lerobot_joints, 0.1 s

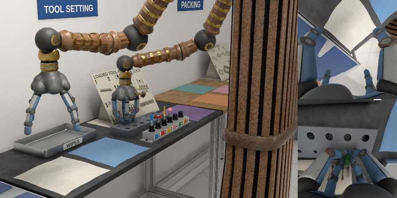R joints 34 31 -88 78 32 -81 5, 585 -49 56, 0 0 -100, 73 69 0, 9, tips 0 -14 179, 13 0 179, 0 15 179, -16 0 179. L joints -23 43 99 108 -43 -98 5, 438 569 231, 0 0 -100, 0 -100 0, 195, tips 0 110 179, 110 0 179, 0 -110 179, -110 0 179. Torso joints 695. Base. Camera -584 1523 648, 53 -81 -24, -84 -55 0
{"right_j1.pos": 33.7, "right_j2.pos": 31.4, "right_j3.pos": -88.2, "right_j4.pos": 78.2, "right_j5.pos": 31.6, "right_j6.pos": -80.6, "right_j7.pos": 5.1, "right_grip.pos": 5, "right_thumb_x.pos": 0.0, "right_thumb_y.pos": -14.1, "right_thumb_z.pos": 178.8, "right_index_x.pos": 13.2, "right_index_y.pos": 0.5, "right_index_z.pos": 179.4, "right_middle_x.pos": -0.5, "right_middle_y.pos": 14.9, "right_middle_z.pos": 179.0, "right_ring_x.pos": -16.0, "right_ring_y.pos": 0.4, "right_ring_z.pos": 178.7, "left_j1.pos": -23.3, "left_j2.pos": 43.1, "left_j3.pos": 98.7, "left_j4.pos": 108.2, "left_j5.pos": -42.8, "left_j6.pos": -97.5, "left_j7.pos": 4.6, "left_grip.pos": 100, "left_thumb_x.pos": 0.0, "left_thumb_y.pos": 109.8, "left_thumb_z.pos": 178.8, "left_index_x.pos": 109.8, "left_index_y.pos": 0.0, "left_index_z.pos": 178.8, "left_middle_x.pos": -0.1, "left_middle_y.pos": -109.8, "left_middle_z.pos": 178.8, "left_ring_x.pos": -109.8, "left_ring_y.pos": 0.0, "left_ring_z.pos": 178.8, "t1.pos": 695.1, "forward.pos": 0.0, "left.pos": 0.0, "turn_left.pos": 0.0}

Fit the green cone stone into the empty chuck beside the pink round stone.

{"right_j1.pos": 34.1, "right_j2.pos": 31.5, "right_j3.pos": -88.2, "right_j4.pos": 79.3, "right_j5.pos": 31.6, "right_j6.pos": -81.5, "right_j7.pos": 5.2, "right_grip.pos": 0, "right_thumb_x.pos": 0.0, "right_thumb_y.pos": 4.0, "right_thumb_z.pos": 168.0, "right_index_x.pos": -14.1, "right_index_y.pos": 0.4, "right_index_z.pos": 160.9, "right_middle_x.pos": -0.4, "right_middle_y.pos": -12.4, "right_middle_z.pos": 161.3, "right_ring_x.pos": 9.4, "right_ring_y.pos": 0.3, "right_ring_z.pos": 162.3, "left_j1.pos": -23.3, "left_j2.pos": 43.1, "left_j3.pos": 98.7, "left_j4.pos": 108.2, "left_j5.pos": -42.8, "left_j6.pos": -97.5, "left_j7.pos": 4.6, "left_grip.pos": 100, "left_thumb_x.pos": 0.0, "left_thumb_y.pos": 109.8, "left_thumb_z.pos": 178.8, "left_index_x.pos": 109.8, "left_index_y.pos": 0.0, "left_index_z.pos": 178.8, "left_middle_x.pos": -0.1, "left_middle_y.pos": -109.8, "left_middle_z.pos": 178.8, "left_ring_x.pos": -109.8, "left_ring_y.pos": 0.0, "left_ring_z.pos": 178.8, "t1.pos": 695.1, "forward.pos": 0.0, "left.pos": 0.0, "turn_left.pos": 0.0}
